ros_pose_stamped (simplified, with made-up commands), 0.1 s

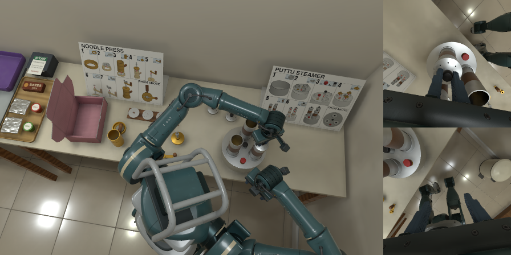R 279 -161 302, -1 1 -100, -9 -100 -1, 67. L 453 -60 279, 0 -2 -100, -91 41 -1, 18. Base. Camera -25 -127 1395, 27 27 -93, 70 -71 0
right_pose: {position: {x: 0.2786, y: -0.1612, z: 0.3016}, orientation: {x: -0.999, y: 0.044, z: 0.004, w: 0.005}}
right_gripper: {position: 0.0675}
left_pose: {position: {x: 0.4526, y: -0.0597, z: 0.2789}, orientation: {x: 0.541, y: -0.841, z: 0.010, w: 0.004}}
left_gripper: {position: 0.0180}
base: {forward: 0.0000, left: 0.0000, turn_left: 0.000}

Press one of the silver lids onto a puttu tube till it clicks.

right_pose: {position: {x: 0.2815, y: -0.1616, z: 0.3011}, orientation: {x: -0.999, y: 0.044, z: 0.005, w: 0.005}}
left_pose: {position: {x: 0.4544, y: -0.0599, z: 0.2779}, orientation: {x: 0.541, y: -0.841, z: 0.005, w: 0.006}}
left_gripper: {position: 0.0002}
base: {forward: -0.0002, left: 0.0001, turn_left: 0.000}
